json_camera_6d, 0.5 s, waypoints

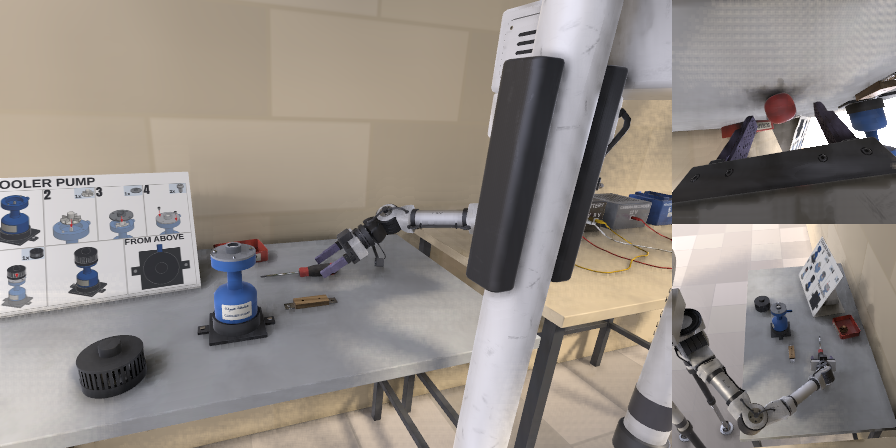R -36 113 996, -82 57 0, 21 31 -93, 80. Base. Camera 441, 4 -95 -31
{"arm": {"position": [-0.036, 0.113, 0.996], "rotation": [0.527, 0.764, 0.373, 0.211, 0.307, -0.928], "gripper": 0.080}, "base": [0.000, 0.000, 0.000]}

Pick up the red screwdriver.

{"arm": {"position": [-0.041, 0.122, 0.998], "rotation": [0.531, 0.761, 0.372, 0.210, 0.307, -0.928], "gripper": 0.080}, "base": [0.000, 0.000, 0.000]}
